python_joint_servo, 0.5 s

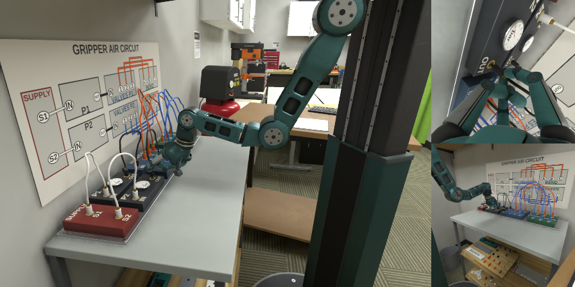R joints 30 16 88 2 -91 0, 545 -261 938, 71 -38 -60, 51 -31 80, 18, tips 0 30 105, 9 5 150, -10 5 150. Torso joints 786. Base. Camera 588 579 1350, -29 -89 -36, -95 31 0
arm.servo_j([0.522, 0.280, 1.537, 0.027, -1.585, -0.003])
arm.gripper.move(0.018)
arm.move_thumb(0.000, 0.030, 0.105)
arm.move_index(0.009, 0.005, 0.150)
arm.move_middle(-0.010, 0.005, 0.150)
torso.move(0.786)
base.move(0.000, 0.000, 0.000)

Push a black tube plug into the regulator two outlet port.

arm.servo_j([0.524, 0.285, 1.433, 0.028, -1.497, -0.007])
arm.gripper.move(0.016)
arm.move_index(-0.008, -0.004, 0.138)
arm.move_middle(0.008, -0.004, 0.138)
